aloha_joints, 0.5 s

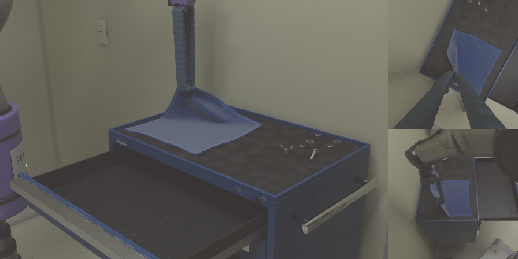R joints -10 26 99 1 54 34, 694 117 1086, 1 1 -100, -42 -91 -1, 5. Torso joints 197. Camera 750 -1533 1530, -2 94 -35, 100 1 -2
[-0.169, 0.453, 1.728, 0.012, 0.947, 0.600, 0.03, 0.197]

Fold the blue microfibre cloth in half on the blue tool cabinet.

[-0.091, 0.342, 1.904, 0.004, 0.900, 0.844, 0.03, 0.197]
